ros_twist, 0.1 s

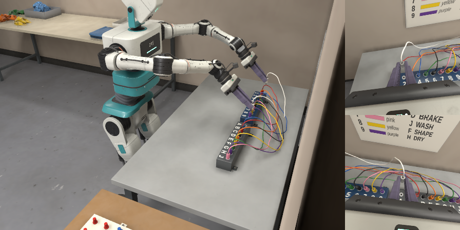R 702 -12 168, 77 0 -64, 0 -100 0, 15. L 702 315 170, 71 0 -70, -1 -100 0, 15. Base. Camera 958 -1354 923, -39 76 -52, 90 44 -2

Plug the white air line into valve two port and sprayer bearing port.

right_twist: {linear: {x: -0.056, y: -0.023, z: -0.170}, angular: {x: 0.00, y: 0.00, z: 0.00}}
right_gripper: {position: 0.000}
left_twist: {linear: {x: -0.056, y: 0.022, z: -0.164}, angular: {x: 0.00, y: 0.00, z: 0.00}}
left_gripper: {position: 0.000}
cmd_vel: {linear: {x: 0.000, y: 0.000}, angular: {z: 0.00}}
